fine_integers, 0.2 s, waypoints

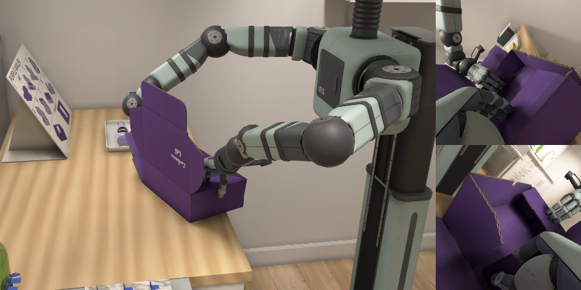R 522 -182 831, -4 6 -100, -55 83 7, 0, tips 14 32 104, 18 43 106, 4 40 105, -9 37 101. L 422 26 877, 6 -19 -98, -35 92 -20, 56, tips 13 -5 105, 18 -73 105, 3 -75 105, -11 -74 102. Base. Camera 701 1271 1530, -21 -90 -39, -98 21 3
52244,-18157,83091,8997,-29834,-1045,0,1405,3218,10418,1770,4298,10576,426,3978,10479,-943,3676,10065,42231,2644,87690,-5593,30479,-3080,5638,1265,-528,10469,1798,-7313,10539,301,-7541,10535,-1058,-7391,10205,0,0,0

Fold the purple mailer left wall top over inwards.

52096,-18174,82602,9023,-29748,-1066,0,1188,5809,9120,1535,2279,9567,409,3573,10261,-939,3655,10057,42412,2558,85852,-5634,30724,-1524,5664,1296,-474,10463,1803,-7300,10541,314,-7553,10570,-1055,-7408,10206,12,3,0
